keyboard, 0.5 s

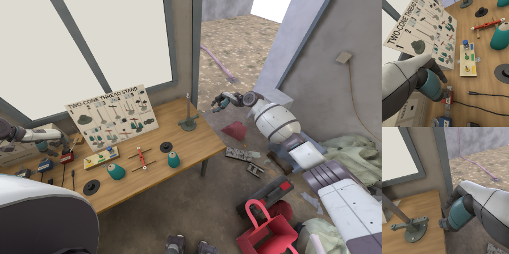R 154 618 664, -67 74 -4, -7 0 100, 21, tips 22 30 153, 23 87 154, 9 54 93. L -671 624 344, -12 98 -18, -51 -21 -83, 9, tips 21 -38 154, 23 -80 155, 8 -54 93. Base. Camera 752, 0 78 63, 100 0 0

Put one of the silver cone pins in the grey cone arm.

L> a13 f12 w20 i10 e22
